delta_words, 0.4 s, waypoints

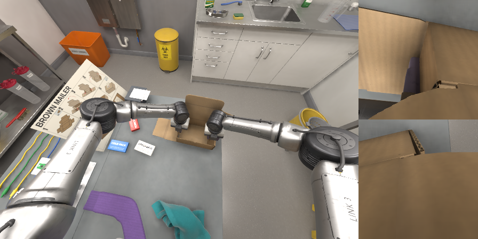R 190 656 260, 14 99 -3, 96 -14 -24, 38. L 3 672 313, -2 100 -6, 97 0 -23, 3. Base. Camera 693, 0 87 49, 100 0 0

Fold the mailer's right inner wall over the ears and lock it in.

R right 8 down 3 near 3 tipnear 1 tipright 4 close 25 L down 6 near 1 tipaway 0 close 2 B500500500
